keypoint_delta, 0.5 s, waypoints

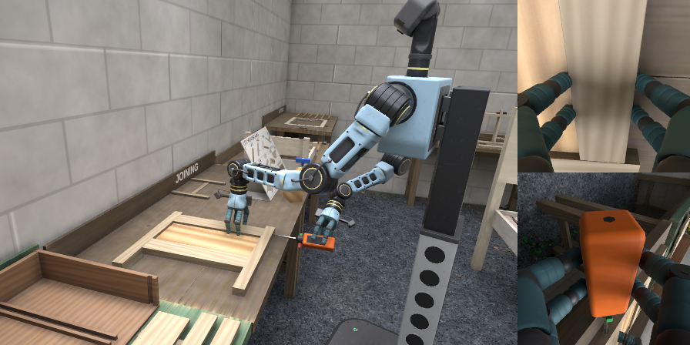R 236 585 1049, -43 59 -69, -15 -80 -59, 34, tips 18 -22 128, 19 28 132, -19 29 132, -19 -21 128. L -55 572 1113, -2 100 -7, 26 7 96, 52, tips 19 33 130, 19 -36 131, -19 -36 131, -19 33 131. Base. Camera 1376, 1 31 95, 100 -4 0

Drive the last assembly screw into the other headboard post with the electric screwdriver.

R519500496496483487501504505t500536480i501443453m501442452r502549465 L500501500496499487504502515t500457480i500561459m500561460r500441459 B500500500
